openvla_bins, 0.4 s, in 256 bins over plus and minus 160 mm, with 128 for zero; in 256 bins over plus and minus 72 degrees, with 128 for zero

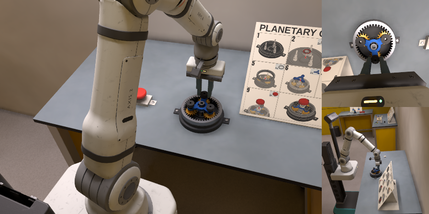R 145 -49 939, 7 71 70, -94 -19 30, 24. Camera 710, -7 -71 -70

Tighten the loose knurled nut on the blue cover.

128 128 128 128 128 127 90
